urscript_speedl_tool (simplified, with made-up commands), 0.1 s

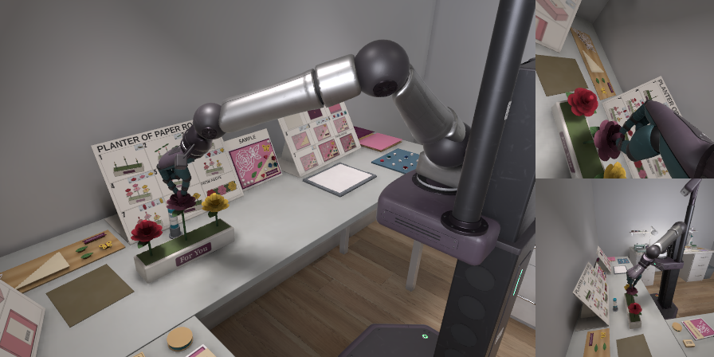R -229 441 844, 3 97 24, -95 -5 31, 1, tips 15 36 124, 16 57 126, 7 45 63, -10 43 56, -22 42 51. Base. Camera 645, -1 44 90, 100 2 0

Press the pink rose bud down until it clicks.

speedl(in_tool([-0.025, 0.004, -0.091, 0.00, 0.00, 0.00]), a=5)
rq_move(255)
set_thumb([-0.001, -0.078, 0.035])
set_index([-0.011, 0.093, 0.040])
set_middle([0.000, 0.000, 0.000])
set_ring([0.000, 0.000, 0.000])
set_little([0.000, 0.000, 0.000])
set_base([0.000, 0.000, 0.00])
